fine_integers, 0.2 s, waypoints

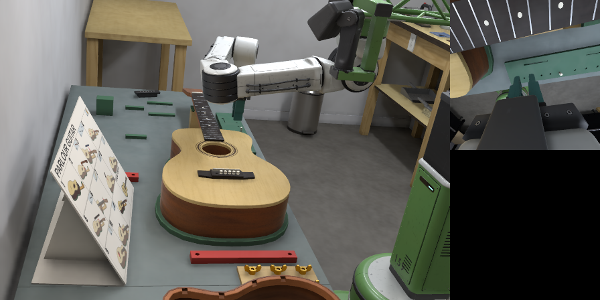R 569 -278 979, 0 0 -100, 0 -100 0, 18. Base. Camera 969 1390 1624, -20 -89 -41, -98 16 12
56911,-27838,97943,-31380,-29,-29,1800,0,0,0

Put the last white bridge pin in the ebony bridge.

54846,-33646,95609,-31433,-15,-39,1800,0,-3,1
